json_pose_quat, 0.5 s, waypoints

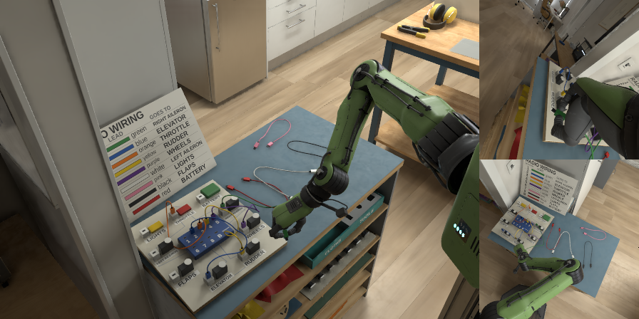R 351 -349 964, 9 -14 -99, 99 7 8, 3, tips 18 34 106, 18 59 108, 7 44 67, -10 41 59. Base. Camera 638 396 1941, -17 -73 -66, -96 26 -4
{"arm": {"position": [0.351, -0.349, 0.964], "rotation": [0.080, 0.682, 0.727, -0.022], "gripper": 0.003, "thumb": [0.018, 0.034, 0.106], "index": [0.018, 0.059, 0.108], "middle": [0.007, 0.044, 0.067], "ring": [-0.010, 0.041, 0.059]}, "base": [0.000, 0.000, 0.000]}

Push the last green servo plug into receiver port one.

{"arm": {"position": [0.349, -0.366, 0.958], "rotation": [0.076, 0.706, 0.703, -0.035], "gripper": 0.000, "thumb": [0.018, 0.036, 0.105], "index": [0.019, 0.055, 0.107], "ring": [-0.010, 0.041, 0.060]}}
